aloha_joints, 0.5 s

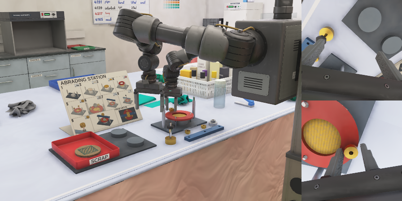R joints 89 -15 -143 37 -52 38 -141, 653 -47 77, 0 0 -100, 89 45 0, 37. L joints 105 29 -118 104 -67 7 99, 519 233 172, 0 0 -100, 90 44 0, 110. Torso joints 788. Base. Camera -500 1137 596, 72 -64 -28, -67 -74 -2
[1.825, 0.508, -2.067, 1.814, -1.162, 0.124, 1.733, 1.00, 1.548, -0.257, -2.487, 0.639, -0.900, 0.670, -2.465, 0.34, 0.788, 0.000, 0.000, 0.000]

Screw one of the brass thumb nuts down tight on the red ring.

[1.825, 0.508, -2.067, 1.815, -1.163, 0.124, 1.733, 1.00, 1.554, -0.251, -2.477, 0.655, -0.904, 0.658, -2.462, 0.13, 0.788, 0.000, 0.000, 0.000]
